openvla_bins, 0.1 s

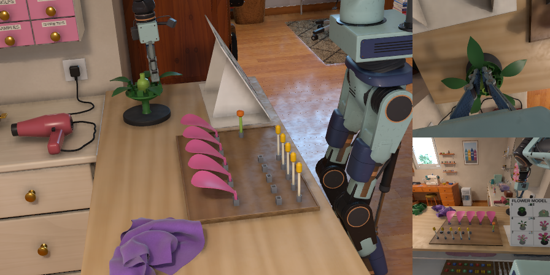R -169 -204 1879, 11 89 43, 19 41 -89, 8. Base. Camera 1527, -7 -90 -42

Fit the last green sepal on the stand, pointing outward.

128 130 129 128 128 128 0 128 128 128
